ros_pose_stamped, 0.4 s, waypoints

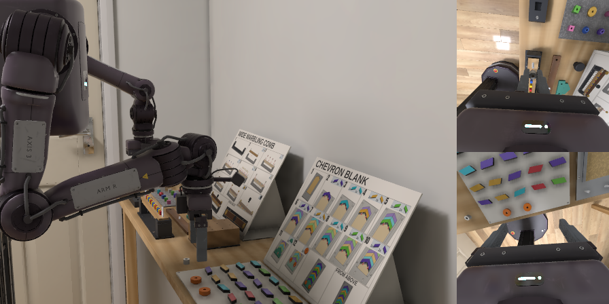R 360 -104 124, 0 0 -100, 0 -100 0, 110. L 267 607 133, 0 0 -100, 99 16 0, 14. Base. Camera 229 -1284 531, 16 97 -17, 99 -17 -1
right_pose: {position: {x: 0.3601, y: -0.1043, z: 0.1240}, orientation: {x: 1.000, y: 0.000, z: -0.001, w: 0.001}}
right_gripper: {position: 0.1100}
left_pose: {position: {x: 0.2668, y: 0.6074, z: 0.1334}, orientation: {x: 0.647, y: 0.763, z: -0.001, w: 0.001}}
left_gripper: {position: 0.0143}
base: {forward: 0.0000, left: 0.0000, turn_left: 0.000}

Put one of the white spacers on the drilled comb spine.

right_pose: {position: {x: 0.3603, y: -0.1044, z: 0.1241}, orientation: {x: 1.000, y: 0.000, z: -0.001, w: 0.000}}
left_pose: {position: {x: 0.2668, y: 0.6074, z: 0.1234}, orientation: {x: 0.647, y: 0.762, z: 0.000, w: 0.001}}
left_gripper: {position: 0.0000}
base: {forward: -0.0002, left: 0.0003, turn_left: 0.000}
